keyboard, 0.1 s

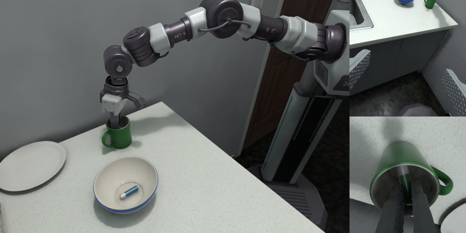R -189 469 539, -17 98 -5, -13 -7 -99, 12. L 644 250 417, -87 49 -2, -3 -1 100, 104. Camera 536, 0 62 79, 100 -1 0

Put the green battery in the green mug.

R> f11 x12
